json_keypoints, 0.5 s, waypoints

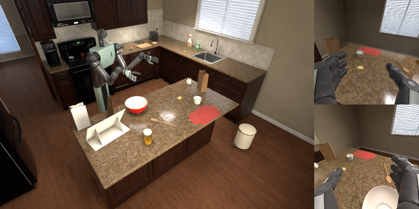R 718 -217 1346, 96 17 -22, 18 -98 1, 113, tips 0 -66 145, 23 65 147, 0 65 147, -23 65 147. L 717 222 1350, 96 -17 -21, -17 -98 1, 92, tips 0 56 145, 23 -54 147, 0 -54 147, -23 -54 147. Base. Camera 1756 -1780 2303, -36 72 -59, 89 45 0
{"right": {"points": [602.6, -237.7, 1372.2, 706.0, -151.9, 1345.1, 729.5, -282.3, 1346.2], "thumb": [0.0, -65.6, 145.0], "index": [23.0, 64.6, 146.7], "middle": [0.0, 64.6, 146.7], "ring": [-23.0, 64.6, 146.7]}, "left": {"points": [601.5, 242.5, 1375.1, 707.2, 166.7, 1350.5, 726.7, 277.0, 1349.4], "thumb": [0.0, 55.8, 144.9], "index": [23.0, -53.9, 146.8], "middle": [0.0, -53.9, 146.7], "ring": [-23.0, -54.0, 146.7]}, "base": [0.0, 0.0, 0.000]}

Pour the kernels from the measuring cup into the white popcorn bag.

{"right": {"points": [601.9, -239.4, 1372.3, 705.2, -153.2, 1345.4, 729.0, -284.1, 1346.2], "thumb": [0.0, -66.6, 144.9], "index": [23.0, 64.5, 146.3], "middle": [0.0, 64.5, 146.3], "ring": [-23.0, 64.5, 146.3]}, "left": {"points": [600.8, 241.0, 1375.8, 706.5, 165.1, 1351.1, 726.0, 275.8, 1350.3], "thumb": [0.0, 56.4, 145.5], "index": [23.0, -54.1, 146.7], "middle": [0.0, -54.1, 146.7], "ring": [-23.0, -54.1, 146.7]}, "base": [-53.4, 61.0, 0.237]}
